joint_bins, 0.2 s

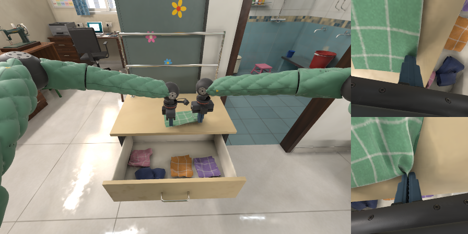R joints 96 39 -109 104 -89 74 -124, 767 -140 828, 0 1 -100, 14 -99 -1, 2. L joints 98 28 -112 102 92 -70 -15, 751 26 815, 1 0 -100, -100 -3 -1, 0. Torso joints 592. Base. Head 0 39. Camera 151 -1 1361, 77 0 -64, 0 -100 0

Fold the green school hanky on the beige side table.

128 130 128 128 128 128 126 2 128 128 128 128 128 128 128 0 128 128 128 128 128 128
